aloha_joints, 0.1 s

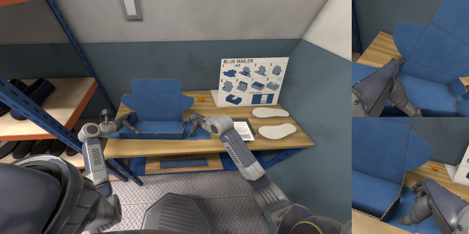R joints 29 32 -62 99 26 -68 44, 501 2 37, -6 42 -90, 99 11 -1, 53, tips 15 -2 125, 15 90 124, 6 43 74, -10 40 66, -22 39 60. L joints 81 11 -45 102 58 -78 22, 467 279 57, 27 -81 -52, -89 -42 20, 96, tips 18 37 105, 21 -130 107, 4 -131 108, -13 -131 104, -31 -124 84. Torso joints 532. Base. Camera 107 14 589, 63 11 -77, 17 -99 0
[1.416, 0.192, -0.789, 1.777, 1.011, -1.368, 0.377, 1.00, 0.018, 0.037, 0.105, 0.021, -0.130, 0.107, 0.004, -0.131, 0.108, -0.013, -0.131, 0.104, -0.031, -0.124, 0.084, 0.511, 0.557, -1.090, 1.720, 0.462, -1.195, 0.766, 0.55, 0.015, -0.002, 0.125, 0.015, 0.090, 0.124, 0.006, 0.043, 0.074, -0.010, 0.040, 0.066, -0.022, 0.039, 0.060, 0.532, 0.000, 0.000, 0.000]

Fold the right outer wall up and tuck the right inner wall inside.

[1.423, 0.159, -0.790, 1.763, 1.012, -1.330, 0.293, 1.00, 0.006, 0.029, 0.110, 0.021, -0.128, 0.108, 0.004, -0.130, 0.108, -0.013, -0.131, 0.104, -0.031, -0.126, 0.082, 0.512, 0.583, -1.084, 1.748, 0.397, -1.302, 0.814, 0.42, 0.015, 0.008, 0.119, 0.016, 0.080, 0.110, 0.006, 0.044, 0.074, -0.010, 0.040, 0.066, -0.021, 0.038, 0.061, 0.531, 0.000, 0.000, 0.000]
